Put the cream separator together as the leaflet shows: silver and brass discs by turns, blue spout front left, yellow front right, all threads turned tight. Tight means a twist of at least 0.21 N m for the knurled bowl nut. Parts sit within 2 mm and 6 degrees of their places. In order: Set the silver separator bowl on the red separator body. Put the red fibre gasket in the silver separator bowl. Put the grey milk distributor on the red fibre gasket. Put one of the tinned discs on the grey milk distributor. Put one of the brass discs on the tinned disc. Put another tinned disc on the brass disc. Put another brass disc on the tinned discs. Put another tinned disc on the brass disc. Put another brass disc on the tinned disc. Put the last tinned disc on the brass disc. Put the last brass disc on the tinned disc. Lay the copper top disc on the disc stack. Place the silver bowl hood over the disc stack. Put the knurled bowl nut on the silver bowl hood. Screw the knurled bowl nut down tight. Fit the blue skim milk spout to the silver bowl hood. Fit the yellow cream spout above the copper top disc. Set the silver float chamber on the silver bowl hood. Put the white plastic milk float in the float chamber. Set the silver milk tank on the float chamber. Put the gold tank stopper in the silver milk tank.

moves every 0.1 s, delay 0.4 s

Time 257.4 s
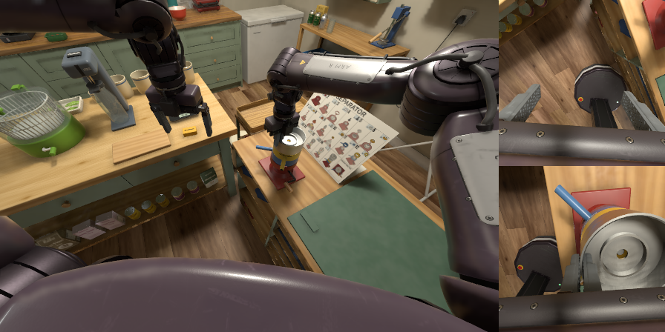C554 R529621363500600500589500546004e568531301 L459584340500600500599500488110e407504285

hold
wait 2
R501492498
R501480498
R505475494
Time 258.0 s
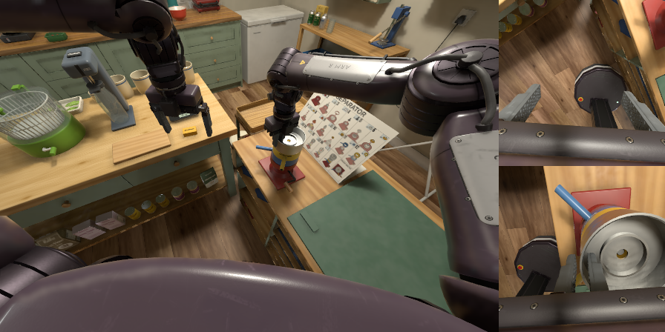C554 R529621363500600500589500546015e568532301 L459584340500600500599500488110e407504285

R513481487e514486493
R524490478500497500500
R535496468500492500500
R540503463500489500500
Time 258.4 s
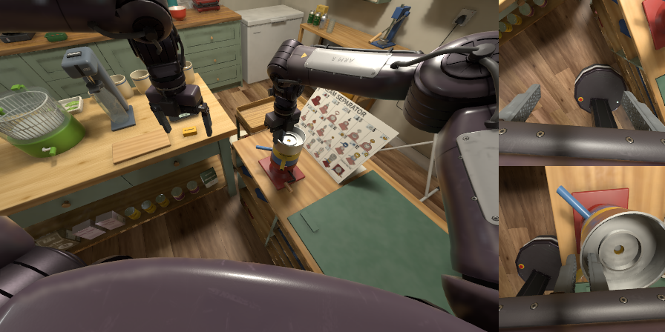C554 R529616363500600500589500546015e568530300 L459584340500600500599500488110e407504285

R540510462500487500500
R539515463499486500517e539501478
R537519464499487500500e536503477
R537520464500487500500e535506475
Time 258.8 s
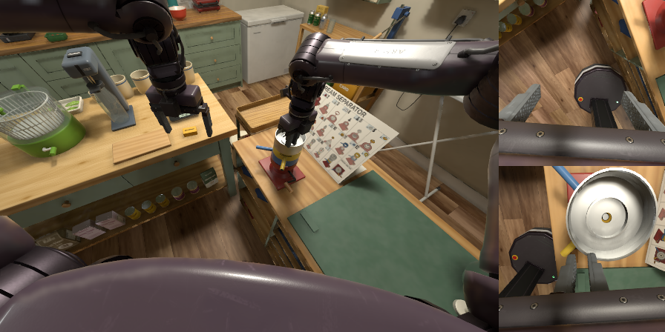C554 R541612352500600501585500553015e582524295 L459584340500600500599500488110e407504286

R537520464500487500500e533509474
R538520464500487500500e530509472
R538520464500487500500e530515470
R537520464499487500500e531522468
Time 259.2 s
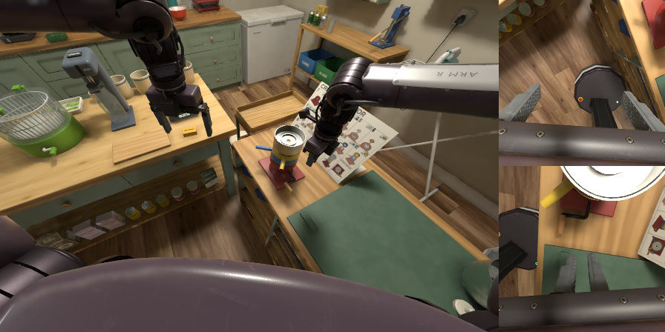C554 R557620337500600501572500569016e601524284 L459584340500600500599500488110e407504286

R537521465499487500500e528524466
R537521465500487499500e525525462
R537520464500487499500e522526458
R537518464500486500500e519528453
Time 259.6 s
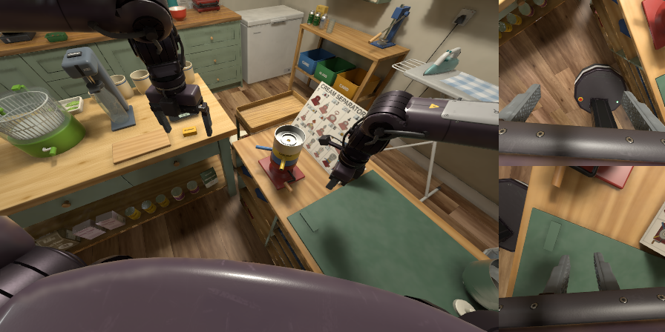C554 R574629321499600501556500583032e616529270 L459584340500600500599500488110e407504286

R538515464500486500500e514529450
R538513463500486499500e510527446
R538511462500486499500e503525446
R539510463500486499500e499520448
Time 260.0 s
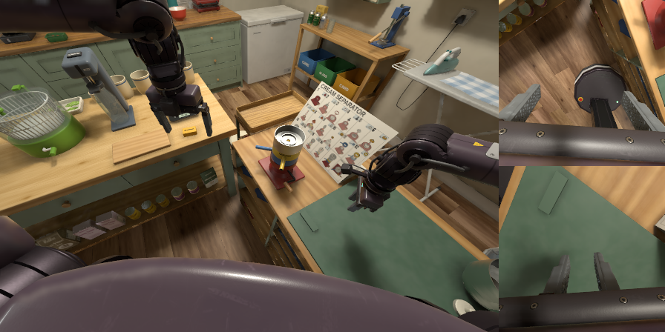C554 R590638306499600500538500592032e628540251 L459584340500600500599500488110e407504286

R539510463500486500500e494510453 Le502500503
R539511462500486500500e492501458
R539510462500486499500e490498463
R539509464500486499500
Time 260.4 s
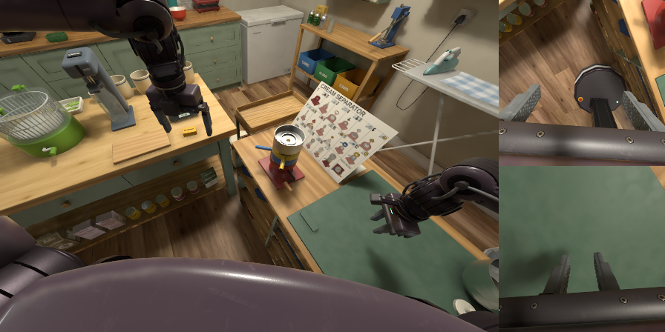C554 R608644290499600500518500598032e632553227 L459584340500600500599500488110e407504286

R539510463500486499500
R538510463500486499500
R538510463500486499500
R538510463500485500500e491498484
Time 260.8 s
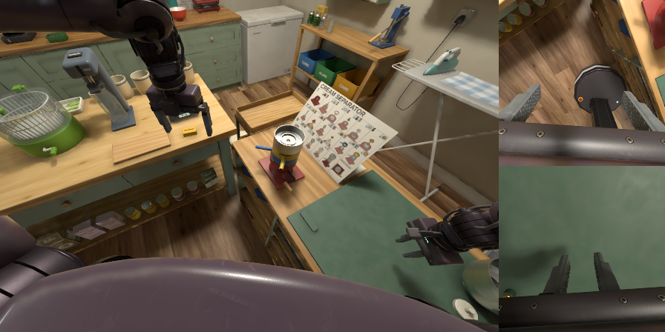C554 R626649273499600500496500600032e628555206 L459584341500600500599500488110e407504287

R539510462500485500500
R538510463501486499500
R538510463500487499500
R534508466500490500500e501499500
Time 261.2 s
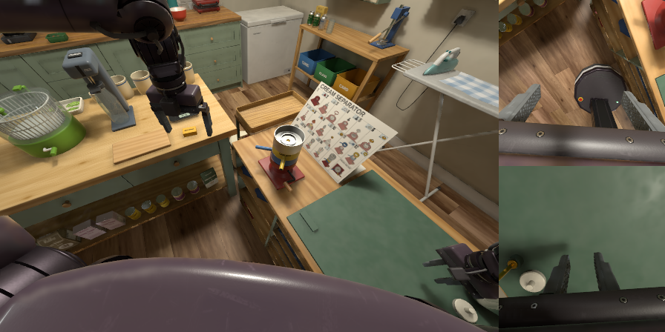C554 R643654257500600500475500597032e623554195 L459584341500600500599500488110e407504287

R527506473
R517504482500499499500
R507501493
hold
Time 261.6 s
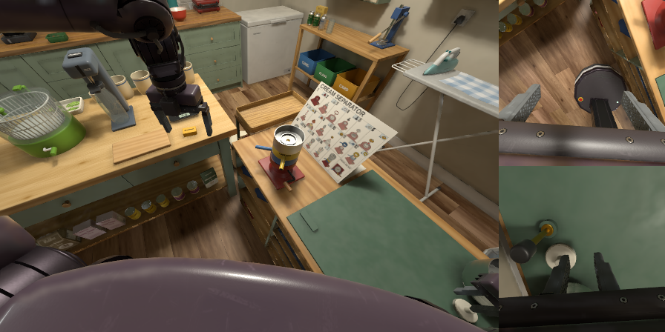C554 R661659241500600500456500590032e621551191 L458584341500600500599500488110e407504287

hold
hold
hold
hold
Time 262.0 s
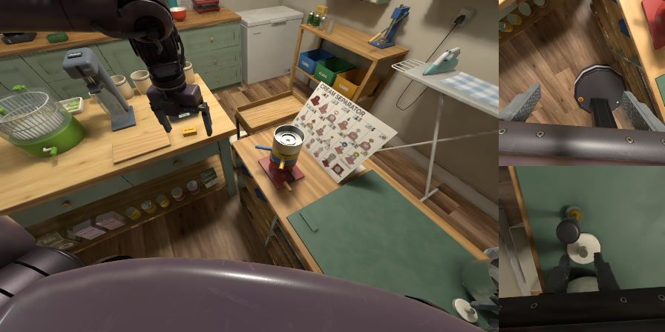C554 R667660235500600500453500588032e621552191 L458584341500600500599500488110e406504287

R497499500
hold
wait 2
R500504500499498503500
R501509500497496506500
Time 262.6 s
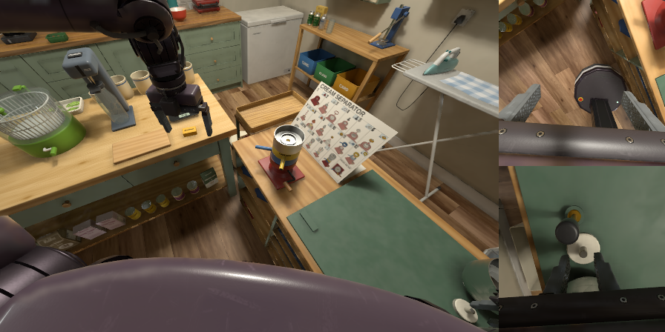C554 R667660235500600500454500589032e621552191 L458584341500600500599500488110e406504287

R501513501
R500514500
R499511499
R498508499
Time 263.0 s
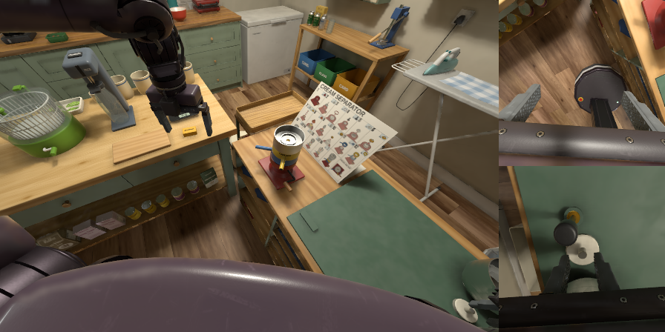C554 R667661235498600499453500588032e622552193 L458584341500600500599500488110e407504287

R498505499
R499502499
hold
hold
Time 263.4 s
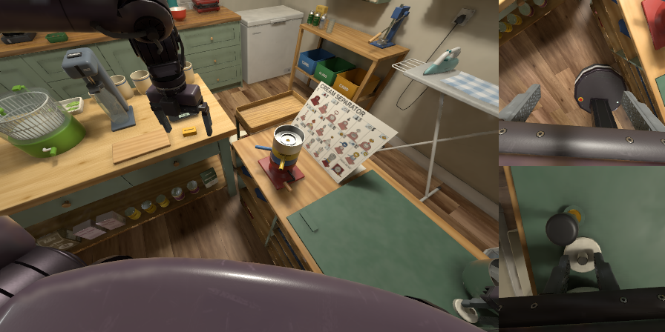C554 R667667235495600497451500587032e625553198 L458584341500600500599500488110e406504287

R499499500500500500475
hold
R499499499
hold
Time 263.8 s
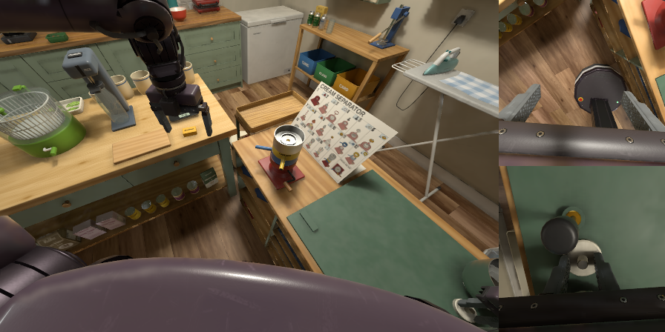C554 R667669235495600497451500587032e626553200 L458584341500600500599500488110e407504287

hold
hold
hold
hold
hold
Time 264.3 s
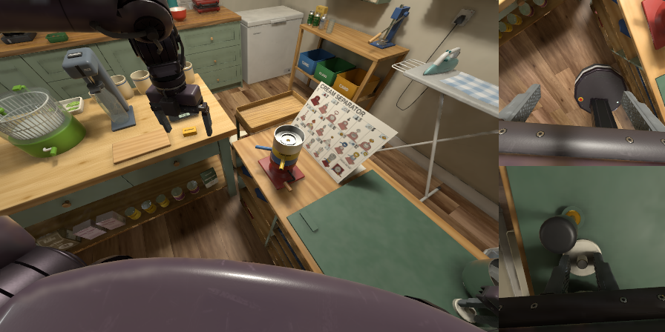C554 R667669236495600497451500587023e626553200 L458584341500600500599500488110e407504287

hold
R499485499
R499470499e494496486
R498458498e491495483 Le502499501
R498451499e492488486
R498452499e494481491
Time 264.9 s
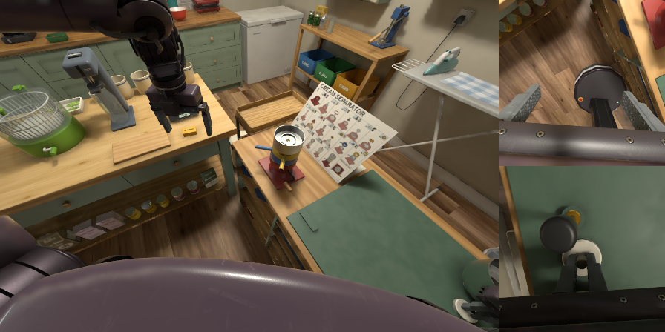C554 R667668235495600497451500587012e626553200 L458584341500600500599500488110e406504287

R496458502e497479498
R490472510e499481502
R482486519e501482506
R472496528500504500500e503488509
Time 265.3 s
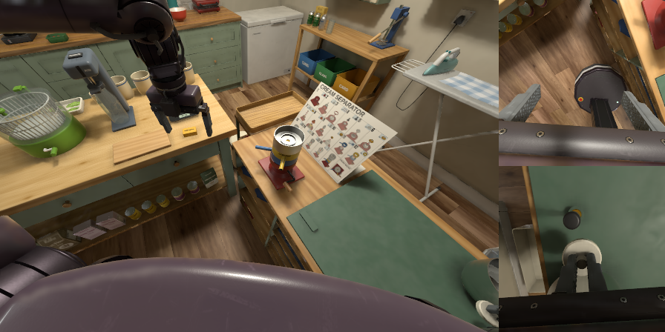C554 R667650236495600497451500587012e622550192 L458584341500600500599500488110e407504287

R465499535500509500500e505495510
R462500538500511500500e507499513
R462500538500511500500
R462500538500511501500
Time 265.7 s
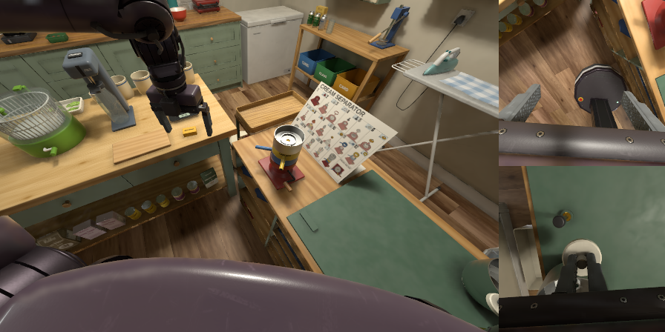C554 R662639242495600497451500587012e621541192 L458584341500600500599500488110e407504287

R463499538501511501500
R462499537501511500500
R462500538500511500500
R463500538500511500500
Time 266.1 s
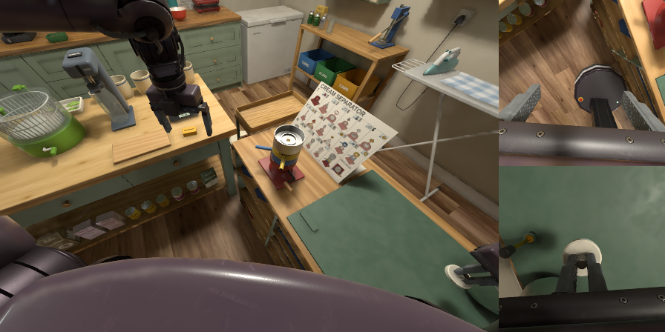C554 R646639259495600497466501594012e623540197 L458584341500600500599500488110e407504287

R463500538500511500500
R463499538500511500500
R462499538500511500500
R462500538500511500500
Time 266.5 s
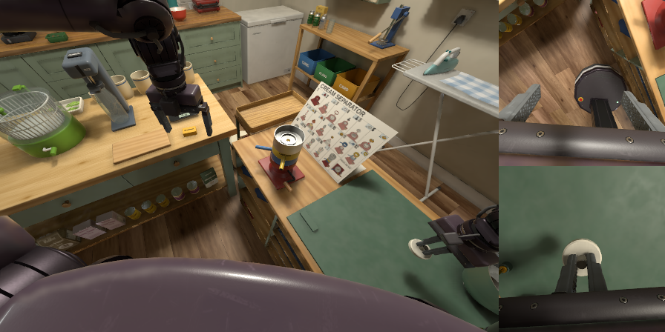C554 R629640276494600499483500598012e628545206 L459584341500600500599500488110e407504287

R463499537500511500500
R464494536501510500500e499510546
R464489536501510500500
R465482536500510500500e492500548
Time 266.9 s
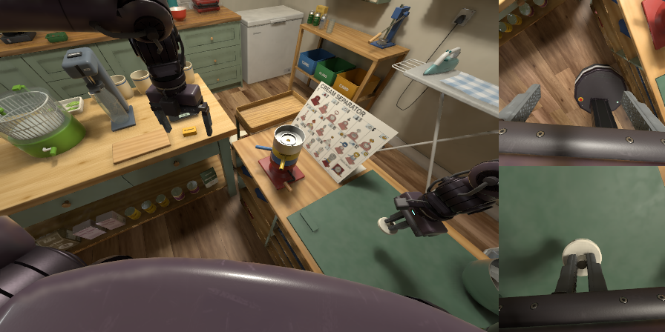C554 R613640293494600500499500600012e632551222 L459584340500600500599500488110e407504286

R465479533500510500500e490490548
R466476534500510500500e487482545
R467476534500510500500e483480544
R466476534500510500500e480479543
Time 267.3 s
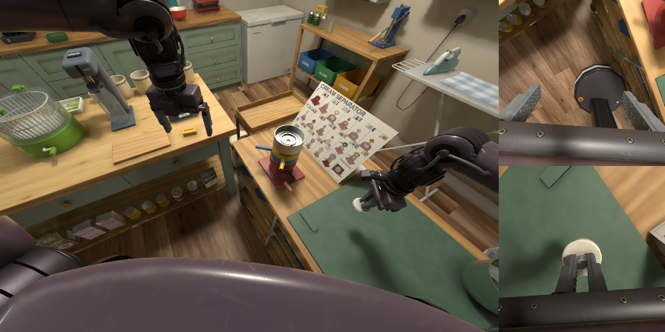C554 R597637310494600501515500599012e631556241 L459584340500600500599500488110e407504286

R466476534500510500500e476475541
R466477533500510500500e471470539
R467477533501510500500e467467535
R467476534501510500500e463466532
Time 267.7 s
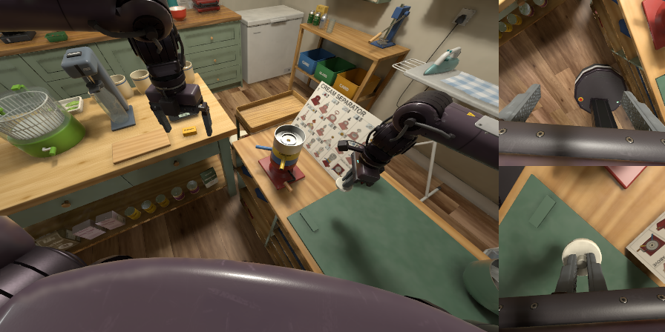C554 R583627325494600502531500595012e626550260 L459584340500600500599500488110e407504286

R467477534501510500500e458468530
R466479534500510500500e453471528
R466482534500510500500e450477526
R466489536501510500500e449490526
